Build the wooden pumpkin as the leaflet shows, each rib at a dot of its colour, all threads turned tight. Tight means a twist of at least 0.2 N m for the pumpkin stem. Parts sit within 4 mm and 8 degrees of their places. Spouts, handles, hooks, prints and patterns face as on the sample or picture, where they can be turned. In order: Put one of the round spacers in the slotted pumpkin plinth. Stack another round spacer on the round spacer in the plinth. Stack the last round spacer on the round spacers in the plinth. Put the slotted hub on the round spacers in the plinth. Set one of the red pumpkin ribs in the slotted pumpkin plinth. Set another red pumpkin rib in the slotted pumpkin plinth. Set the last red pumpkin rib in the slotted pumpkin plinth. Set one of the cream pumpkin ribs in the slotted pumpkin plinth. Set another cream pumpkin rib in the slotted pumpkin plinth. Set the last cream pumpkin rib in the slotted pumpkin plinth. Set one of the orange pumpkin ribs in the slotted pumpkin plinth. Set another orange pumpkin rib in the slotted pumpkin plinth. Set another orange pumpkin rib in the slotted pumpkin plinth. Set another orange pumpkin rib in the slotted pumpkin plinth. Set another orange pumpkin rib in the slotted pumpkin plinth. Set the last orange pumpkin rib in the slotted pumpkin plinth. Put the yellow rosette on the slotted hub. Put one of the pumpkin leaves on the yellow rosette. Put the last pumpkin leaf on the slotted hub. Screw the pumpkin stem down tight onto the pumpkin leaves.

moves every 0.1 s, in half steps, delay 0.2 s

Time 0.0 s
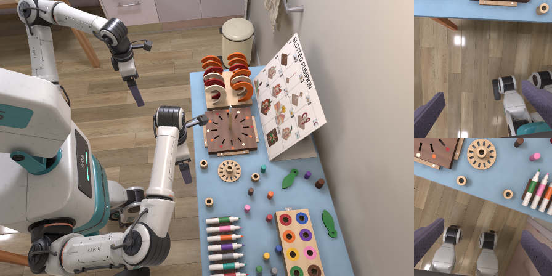C560 R469721351500600500526500404128e458665278 L424713423500600500526500404128e356648453

hold
R500494500 L500494500
R500482500e500482500 L500482500e500482500
R500466500e500464500 L500466500e500464500
R500454500e500456500 L500454500e500456500
R500448500e499456502 L500448500e500456497
R500454500e499458502 L500454500e498458499
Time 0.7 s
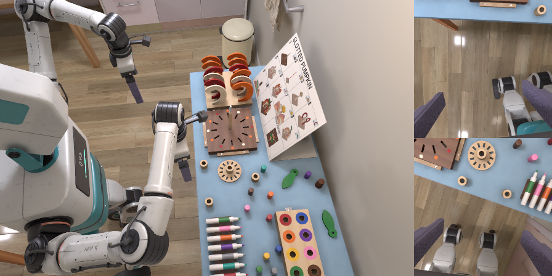C560 R469715351500600500526500404128e457661278 L424707423500600500526500404128e356644453

R500462500e500460500 L500462500e500460500
R500468500e501462498 L500468500e500462503
R500480500e503470497 L500480500e502470504
hold
R500500500 L500500500
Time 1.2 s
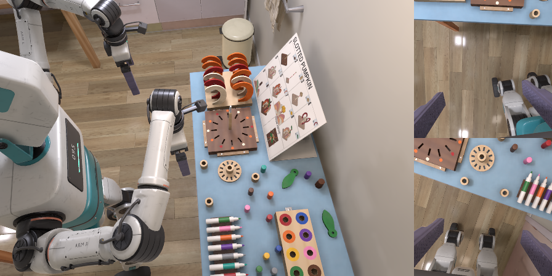C560 R469704351500600500526500404128e457649278 L425696423500600500526500404128e356632453

hold
hold
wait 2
L500498503
L498498509500496500500
L496498515500494497500
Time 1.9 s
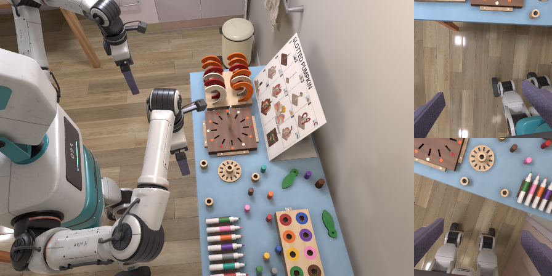C560 R469704351500600500526500404128e458647278 L424695423500600500526500404128e356630453

L492496519498492496500e476506504
L490496525498490496500e472504503
L489496530498488496500e469510506
L486496533498486496500e465516508
L484496536497484495500e462520508
